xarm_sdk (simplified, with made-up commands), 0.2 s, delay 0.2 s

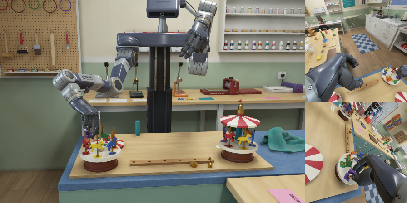R 650 -363 126, 14 -3 -99, 49 87 5, 3, tips 15 38 124, 23 56 125, 7 55 125, -10 43 56, -22 42 51. L 666 -6 434, 0 -50 -87, -100 0 0, 47, tips 15 -16 125, 24 -78 125, 7 -78 125, -10 -41 66, -21 -39 60. Base. Camera 1675 -220 470, -97 10 -21, 10 100 1
right.set_servo_cartesian([649.9, -362.7, 125.9, 177.2, 7.9, 150.5])
right.set_gripper_position(24)
right.move_thumb(15.2, 37.8, 124.0)
right.move_index(22.8, 56.2, 125.1)
right.move_middle(6.5, 54.8, 125.3)
right.move_ring(-10.0, 43.0, 55.7)
right.move_little(-21.8, 41.9, 51.2)
left.set_servo_cartesian([666.5, -6.4, 433.8, 180.0, -29.9, -89.7])
left.set_gripper_position(414)
left.move_thumb(15.1, -16.2, 124.6)
left.move_index(23.6, -77.9, 125.5)
left.move_middle(6.8, -78.2, 125.4)
left.move_ring(-9.5, -40.7, 66.1)
left.move_little(-21.3, -39.5, 60.0)
base.move(0.0, 0.0, 0.0)

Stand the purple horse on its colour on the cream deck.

right.set_servo_cartesian([650.0, -362.1, 118.3, 177.2, 7.9, 150.4])
right.set_gripper_position(0)
right.move_thumb(17.2, 57.2, 116.3)
right.move_index(21.4, 47.2, 121.7)
right.move_middle(5.6, 44.8, 120.4)
right.move_ring(-10.1, 43.2, 55.3)
right.move_little(-21.1, 41.0, 51.9)
left.set_servo_cartesian([666.4, -6.1, 433.8, 180.0, -30.0, -89.7])
left.set_gripper_position(418)
left.move_thumb(15.2, -15.9, 124.6)
left.move_index(23.6, -77.6, 125.6)
left.move_middle(6.8, -78.4, 125.4)
left.move_ring(-9.9, -40.4, 65.9)
left.move_little(-21.1, -39.5, 60.1)
base.move(-0.2, -0.2, 0.0)
